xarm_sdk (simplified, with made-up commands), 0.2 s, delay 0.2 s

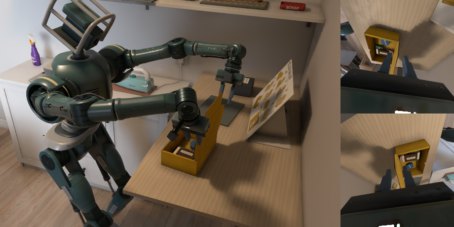R 605 -137 1120, 1 42 -91, -100 2 0, 30. L 611 194 1116, -2 -43 -90, 100 -1 -1, 30. Base. Camera 891 -959 1726, -36 78 -51, 90 43 3
right.set_servo_cartesian([605.1, -136.8, 1119.7, -179.8, 25.1, -91.0])
right.set_gripper_position(235)
left.set_servo_cartesian([611.5, 194.3, 1116.3, -179.2, 25.2, 89.8])
left.set_gripper_position(232)
base.move(0.0, 0.0, 0.0)

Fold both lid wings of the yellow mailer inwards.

right.set_servo_cartesian([608.2, -124.5, 1095.2, -180.6, 25.2, -90.8])
left.set_servo_cartesian([610.6, 182.2, 1092.2, -178.4, 25.1, 90.1])
base.move(0.3, -0.2, 0.0)
